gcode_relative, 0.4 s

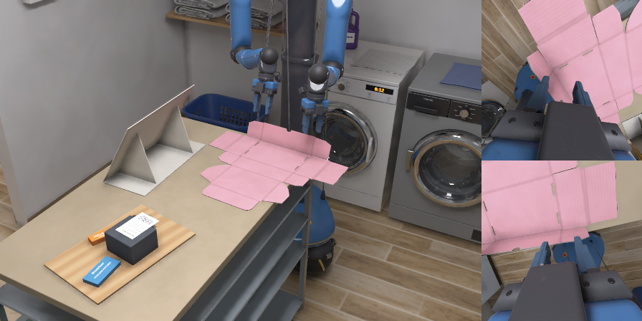R 366 1 131, 31 0 -95, -16 -99 -5, 46. L 447 240 130, 13 -2 -99, 67 -74 10, 46. Base. Camera 2319 762 1169, -78 -34 -52, -40 92 -1

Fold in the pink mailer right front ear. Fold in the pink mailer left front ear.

T1 G91 G1 X0.1 Y-22.2 Z-6.3 A6.7 B5.9 C-37.0 S46.0
T2 G91 G1 X-21.3 Y34.2 Z-0.8 A-2.5 B-1.2 C15.1 S46.2
